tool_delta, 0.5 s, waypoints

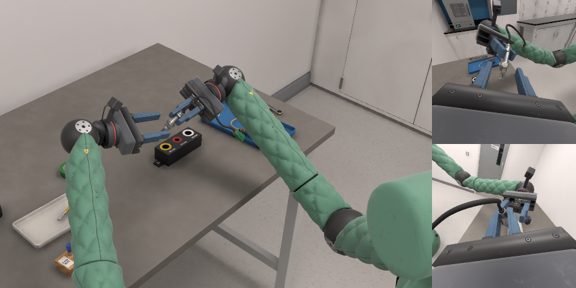R -51 891 1311, -62 5 -78, -68 -52 51, 15. L -94 907 1293, 84 15 52, 46 30 -84, 50. Camera 2000, 3 59 80, 100 -5 0

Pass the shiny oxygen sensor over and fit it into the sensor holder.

R465515453490484518485 L501500424500500500500
